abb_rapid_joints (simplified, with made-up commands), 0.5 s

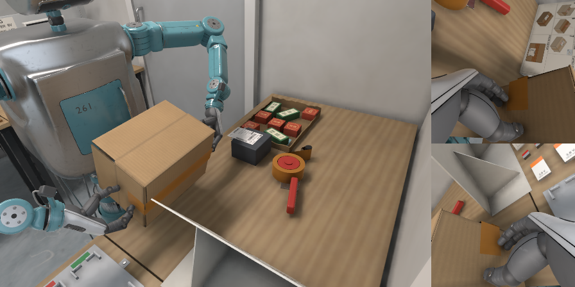R joints 112 59 -148 117 28 13 171, 402 -137 159, -15 98 -11, 64 1 -77, 46, tips 17 16 125, 21 76 125, 4 78 125. L joints 88 75 -117 121 131 -16 64, 388 162 162, -7 -99 -10, -59 -4 81, 46, tips 19 -17 125, 21 -78 126, 5 -77 126. Torso joints 326. Base. Camera 906 -333 645, -55 61 -57, 77 63 -6
T_ROB_R: MoveAbsJ [111.6,58.7,-147.5,116.9,27.6,12.9,171.1], v10, fine, tool0;
T_ROB_R: g_MoveTo 45.9;
T_ROB_R: Set_thumb [16.9,15.9,124.7];
T_ROB_R: Set_index [21.5,75.8,125.4];
T_ROB_R: Set_middle [4.2,77.7,125.3];
T_ROB_L: MoveAbsJ [87.9,75.4,-116.7,121.1,130.8,-15.8,63.7], v10, fine, tool0;
T_ROB_L: g_MoveTo 45.6;
T_ROB_L: Set_thumb [18.9,-17.1,124.8];
T_ROB_L: Set_index [20.9,-78.1,126.0];
T_ROB_L: Set_middle [4.5,-77.4,125.7];
Set_torso [325.8];
Set_base [0.0,0.0,0.0];

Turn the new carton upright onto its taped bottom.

T_ROB_R: MoveAbsJ [111.9,57.9,-147.3,117.8,28.0,11.5,172.0], v10, fine, tool0;
T_ROB_R: g_MoveTo 47.3;
T_ROB_R: Set_thumb [17.7,15.4,124.6];
T_ROB_R: Set_index [21.1,77.1,125.6];
T_ROB_R: Set_middle [4.2,77.9,125.3];
T_ROB_L: MoveAbsJ [92.1,71.5,-119.9,117.8,131.6,-22.8,75.4], v40, fine, tool0;
T_ROB_L: g_MoveTo 47.1;
T_ROB_L: Set_thumb [17.4,-15.1,124.7];
T_ROB_L: Set_index [20.9,-78.5,126.0];
